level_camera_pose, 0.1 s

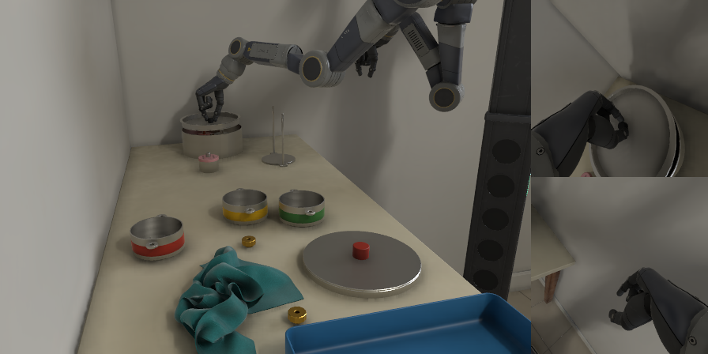R 334 180 1532, -2 100 3, -55 -4 83, 17, tips 15 25 124, 15 70 126, 6 43 74, -10 40 66, -21 39 59. L -183 292 1397, -3 100 0, 98 3 -19, 4, tips 16 -33 124, 17 -60 125, 7 -45 63, -10 -43 56, -22 -42 51. Base. Camera 404, -1 34 94, 100 3 0
R583545633498600503445496583017t500500500i500500500m500500500r500500500l500500500 L454573599497600500598503481004t500500500i500500500m500500500r500500500l500500500 B500500500

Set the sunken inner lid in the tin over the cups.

R584545633498600503445496583017 L454573599497600500598503481000t502483495i502515494l501501500
